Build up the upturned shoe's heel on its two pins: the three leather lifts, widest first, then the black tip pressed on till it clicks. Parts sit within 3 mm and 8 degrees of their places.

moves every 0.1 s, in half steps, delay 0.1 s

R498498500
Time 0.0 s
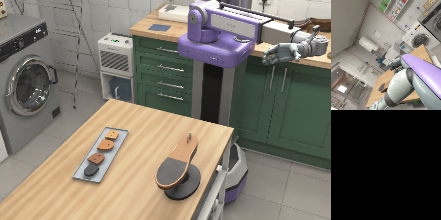C534 R607654563457496410410505543093t515490622i521603619m504605623r487605619l472601598e636660615

Rm500499500
Ri498500500m500485501r500493502l500498501
Ri496500500m500461494r500464501l501481507
Ri495500500m501442477r501442485l504457503
Rm502449466r503439464l509440482
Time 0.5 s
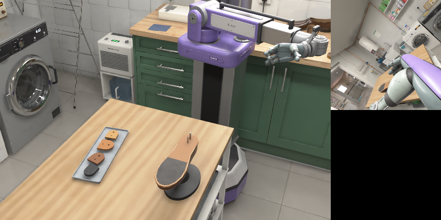C534 R607654563457496410410505543080t515490622i518603619m504567617r487571621l473582605e636660614

Rm502470470r504461462l509452468
Rr503484472l507474470
Rm501497493r501497489l503492483
Rm500499498r500499495
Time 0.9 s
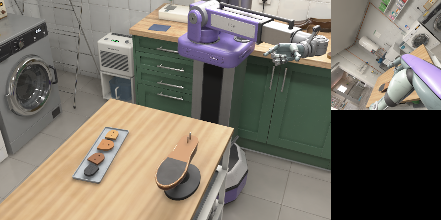C534 R607654563457496410410505543065t515490622i516603619m506537588r491532581l481533573e636660614

R496498499r500499497
R488494490496498501500
R475486472490494502500
R460476452483488505500
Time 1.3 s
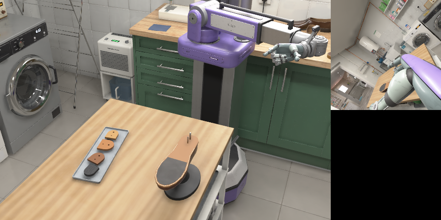C534 R605653560459493409409506541065t515490622i516603619m506536587r491531579l482532571e634660613

R443468434479484506500
R429460423475480508500
R417454412473474510500
R406450408472468515500
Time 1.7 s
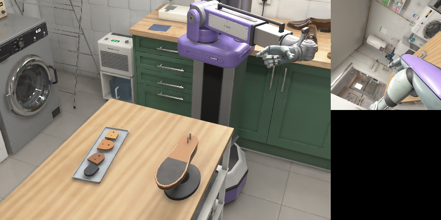C534 R592645544473475407404506527065t515490622i516603619m506536587r491531579l482532571e618660603

R396450408474464516500
R388456411481462517500
R381468416489458518500
R377484427497458519500
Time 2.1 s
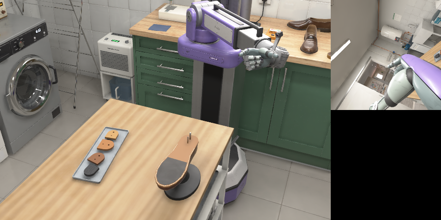C534 R571635524501460408400496500065t515490622i516603619m506536587r491531579l482532571e589660593

R369504440507458517500
R363526454519460515500
R359546468530464511500
R354564485537470506500
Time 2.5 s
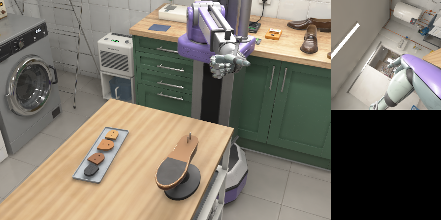C534 R544640513531471409405488471065t515490622i516603619m506536587r491531579l482532571e554662591

R351580504544476499500
R350590523550484496500
R356594538549490492500
R362594551547496490500
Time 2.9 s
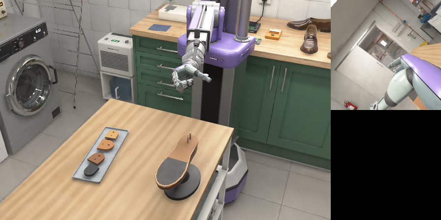C534 R516658516543500410410502457065t515490622i516603619m506536587r491531579l482532571e525662598

R372592558547502488500
R392578560542504487500
R414560555535506488500
R438542545525506492500
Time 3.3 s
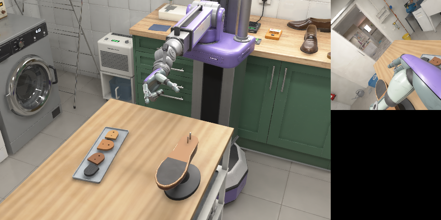C534 R493675528543521412411522461065t515490622i516603619m506536587r491531579l482532571e507663607

R460526531515504495500
R482512515508502499500
hold
hold
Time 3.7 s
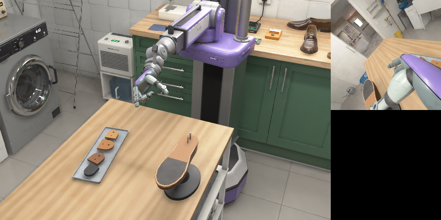C534 R488680532542526413410527465065t515490622i516603619m506536587r491531579l482532571e503663609

hold
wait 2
R499496504
hold
R499496504
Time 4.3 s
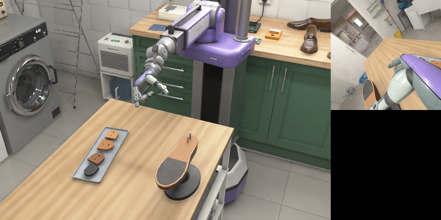C534 R488679532542527413410527465065t515490622i516603619m506536587r491531579l482532571e503662609

hold
hold
R499498504500502500500
R487502510505506503500t500504500i499497501
R475506518507510507500t500508500i499494502
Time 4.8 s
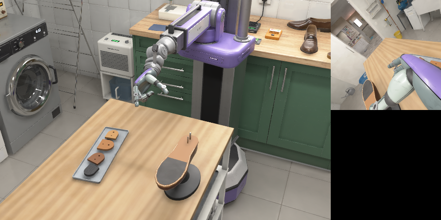C534 R487680533540528413409527467064t515491622i516603619m506536587r491531579l482532571e504662610

R464516526511516508500t500510500i500491503
R456526529516522512500t500511500i500490503
R453534532518526513500t500504500i500499500r500500499
R451540532520528513500t500512500i500488502m500499498r500499497l501500498
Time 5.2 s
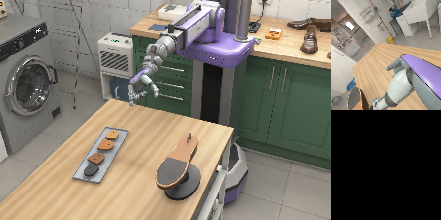C534 R478685538525540412404522482047t515502622i515593622m506536587r491531579l482532571e504663611

R452546530522528511500t499500500i500499500m500500499r500500499l501500500
R454548528524528510500t500502500i500496501m500501500
R456550528524528508500t500506500i500491501m500501500r500500499l500500501
R458552527524528508500t501522498i501475500m500499496r500499496l501500497
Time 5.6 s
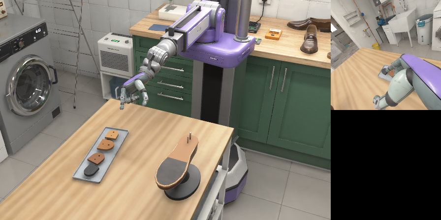C534 R468696544506554416401516504040t515507622i515587623m506537586r491531578l482532570e504667610

R460554527523528506500t500499500i500501500m500500501r500500499l500501501
R461556525525528506500t500493500r500500501
R461560523525528504500m500500502l500501502
R461558521525528502500m500500501
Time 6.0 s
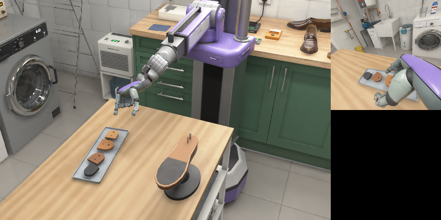C534 R459708549488567427404510525038t515508622i516587623m506536587r491531578l482533570e503673604

R463560520527528502500t500499500
R465560520526528500500
R469558519524526498500
R472552517520524499500
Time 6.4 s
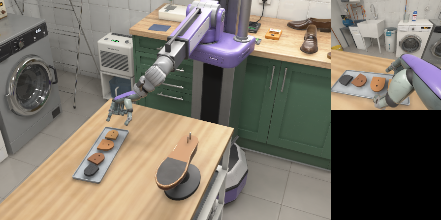C534 R452721554476579443410504544040t515507622i516588622m506536587r491531579l482533570e500680596

R476540512516518499500
R481528509514514498500
R489514508
hold
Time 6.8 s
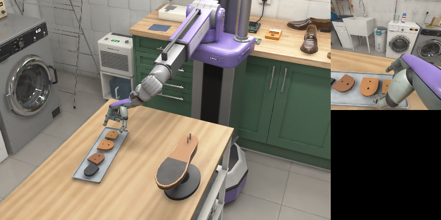C534 R448728556472584453415501553040t515507622i516588622m506536587r491531579l482533570e498684591

hold
hold
R492504489t500499500i500501500
R486512474
R480520467
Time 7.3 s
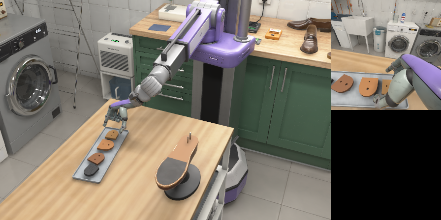C534 R447729554472584453415501553041t515506622i516588622m506536587r491531579l482533570e496685587

R478526465
R481530469
R484530474
R490528486
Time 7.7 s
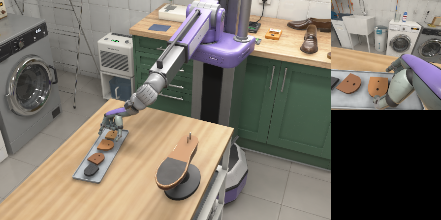C534 R443735547472584454415501553042t515506622i516589622m506536587r491531579l482533570e492691580

R495526493
R498522500
R498516502t500502500i500499500
R500508502t500505500i500495501
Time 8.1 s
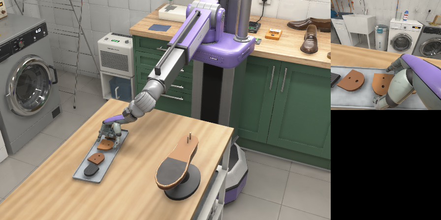C534 R441740545472584453415501553042t515506622i516589622m506536587r491531579l482533570e491695579

R500504502
Rt500503500i499494501
R497498505i499498500
Rt500500499i500497500m500500499r500500499
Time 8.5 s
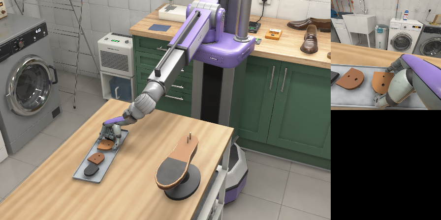C534 R441742545472584453415501553036t515509622i515584623m506536587r491531579l482533570e491696579

Rt500506499i500493500m500498496r500499496l501499497
R500498502t500506500
Rt500509500i500492500m500498496r500499496l502499496
Rm500498496r500499496l502499496
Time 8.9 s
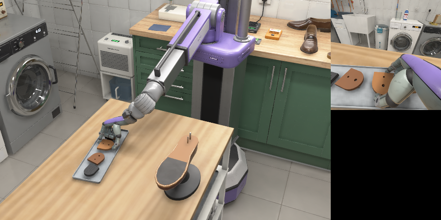C534 R441742545472584453415501553034t515509622i515582623m506535584r491530576l482532567e491696579

Rt501510499i501492500m500498496r500499496
Rt500509499m500499496r500499496l501499496
R500490502t500513499i501488500m501499496r500499496l501500496
R500476502i501486500m501499496r500499496
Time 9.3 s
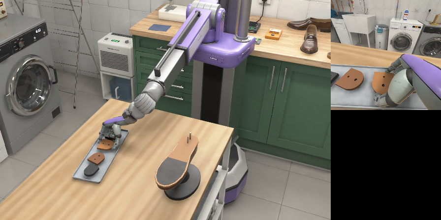C534 R441741545472584453415501553032t515511622i515582623m506533579r492529572l483531562e491695579

R504462501500496500500m500499496r500499496l500500497
R514458498500486500500t501514498m500499496r500499496l500500497
R527456492500476500500t501514498m500500496r500500496
R539450488500470500500t501513498r500500496
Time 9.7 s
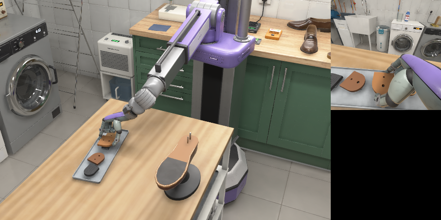C534 R443735545474584453413501549031t515510622i515581623m507532574r492528568l483531559e492690580

R546446484500466500500m500501498
R552448483498464500500m500501498r500500497
R552450481498464500500
R554452481498464498500
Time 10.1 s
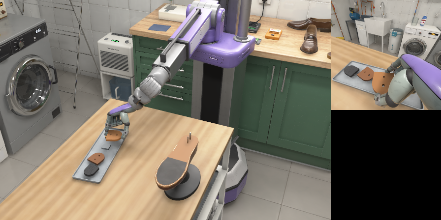C534 R454724541487584447403500525031t515511622i515582623m507533571r492528565l483531557e499680587

R554454481500462498500
R556456481500462500500
R557458478498464500500
R559462478498464498500
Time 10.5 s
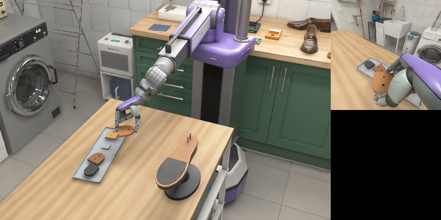C534 R466715536501584446400500499031t515511622i515582623m507533570r492528565l483531557e503672590

R559462478500462498500
R559462478500462498500
R559466478500464498500
R561468476500464500500
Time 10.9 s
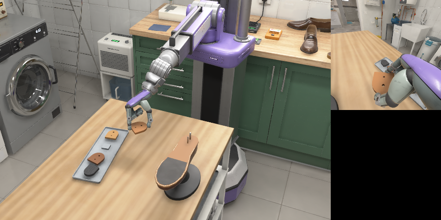C534 R479708531516584448404501473031t515511622i515582623m507533570r492528565l483531557e506666591

R561470476500464500500
R563470476498462498500
R563472476498462498500
R563476476500464498500
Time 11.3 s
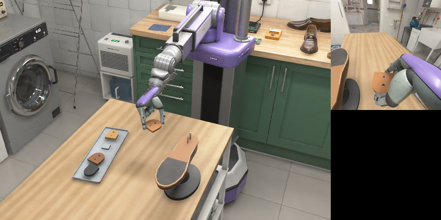C534 R493701525528584454414500449031t515511622i515582623m507533570r492528565l483531557e509661589

R563480476500464498500
R561484478500466498500
R550488482500472498500
R538492486500480498500
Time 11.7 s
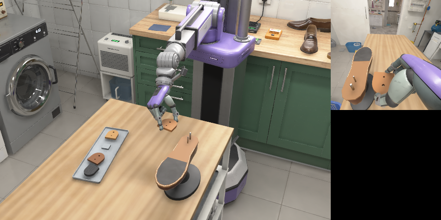C534 R506698520538584462429500429031t515511622i515582623m507533570r492528565l483531557e512659585

R523496492500486498500
hold
hold
R498498502
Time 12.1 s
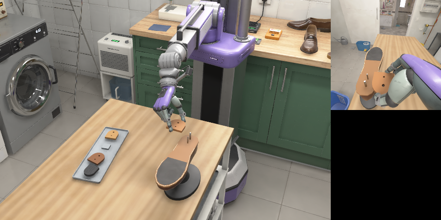C534 R510698518542584465435501424031t515511622i515582623m507533570r492528565l483531557e512658583

hold
R502498500
R514498490
R529498477
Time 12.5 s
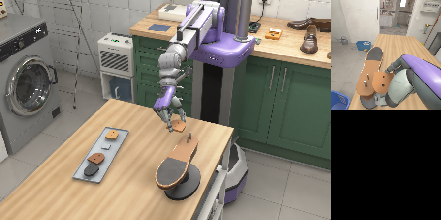C534 R511698517542584465435501424031t515511622i515582623m507533570r492528565l483531557e513658582

R540500469500498500500
R539502467
R532502472
R521502482498498500500
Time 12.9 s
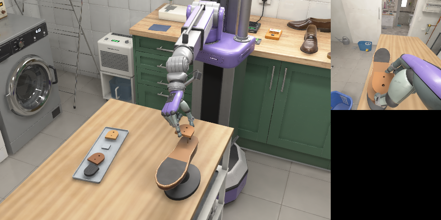C534 R518698511542584466436501423031t515511622i515582623m507533570r492528565l483531557e518659577

R513500494
hold
hold
hold
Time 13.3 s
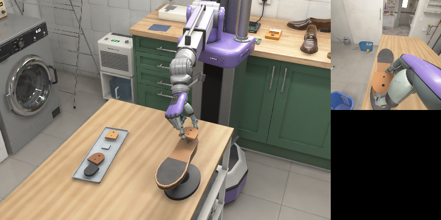C534 R521699509542584466437501423031t515511622i515582623m507533570r492528565l483531557e520660575

R498496502
hold
R496496503
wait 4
R501500504
R501502504
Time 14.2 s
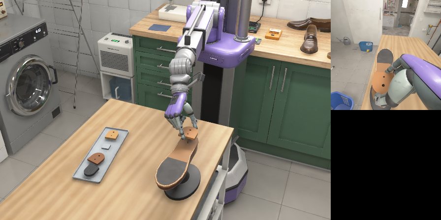C534 R520699509542584466437501423031t515511622i515582623m507533570r492528565l483531557e520660575

R500504502
hold
R498502502
R499504504
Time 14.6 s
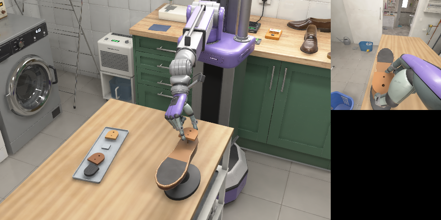C534 R521700509542584466437501423031t515511622i515582623m507533570r492528565l483531557e520660574

R499506504
R500508502
R500508502
R498510502
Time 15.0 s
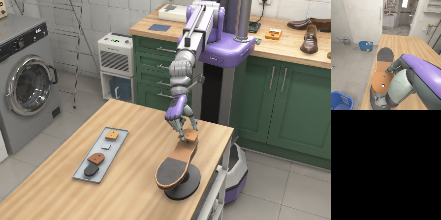C534 R521702509542584466437501423031t515511622i515582623m507533570r492528565l483531557e520662574

R499508504
R499508504
R500508502
R500508502
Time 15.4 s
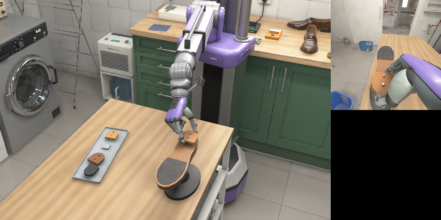C534 R521704509542584466437501423031t515511622i515582623m507533570r492528565l483531557e520664575

R498508502
R498508502
R498508502
R501506504
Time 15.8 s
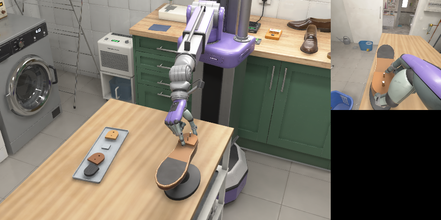C534 R521706509542584466437501423031t515511622i515582623m507533570r492528565l483531557e520666574

hold
R498498502500500500500t499512498r500501498
hold
hold
hold
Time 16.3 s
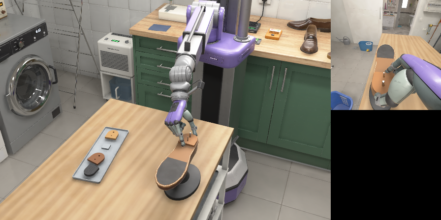C534 R521706509542584465437500423031t515511622i516582623m507533570r492529564l483531557e520666575

hold
hold
R500498502t499511499i500487500
R500496502t500505500i500494500r500500499
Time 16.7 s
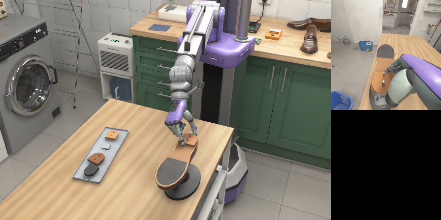C534 R521706509542584465437500423031t515511622i516582623m507533570r492529564l483531557e520666575

Rt501500500i501500500r500500501l501500500
R500492502t501500500i500501500r499500500l500500499
R500474502i500501500r500500499l499500500
R497458505t500499500i500501500r500500499l500500501
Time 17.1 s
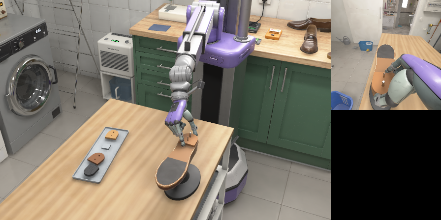C534 R521705509542584466437500423034t515510622i516584623m507533570r492529565l483531556e520664575

R485456509500510498500t499498500i500502500l500500501
R470462513500520498500t499494499i500506499m500500503r500500502l501500502
R454470516497530496500m500501508r499501507l500499505
R442474520495536497500t500501500i499500500m499502511r499501505l500501509
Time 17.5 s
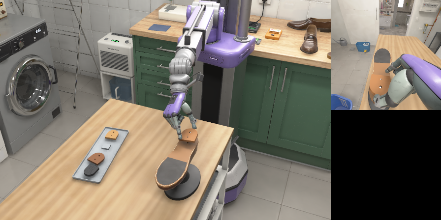C534 R516697511540583462430501429040t515505622i516587623m507533572r492529565l483531557e519658577

R435480523496538499500t501504500i500497500m499502511l500501506
R433488523496538499500m499502508r500501503
R431496523496538499500i500499500m500501503r500501503l500501506
R431502523496540499500t500501500m500501503r500501503l500501506
